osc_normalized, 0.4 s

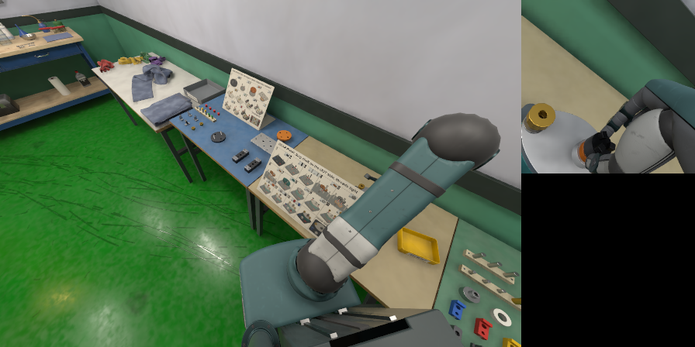R 314 -469 112, 0 0 -100, 44 -90 0, 13, tips 15 27 124, 15 65 125, 7 45 64. Base. Camera 13 158 818, 59 -12 -80, -20 -98 0

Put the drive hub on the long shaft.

[0.000, 0.000, 0.000, 0.000, 0.000, 0.000, 0.58, -0.001, -0.096, 0.018, -0.008, 0.098, 0.018, 0.000, 0.000, 0.006, 0.000, 0.000, 0.000]
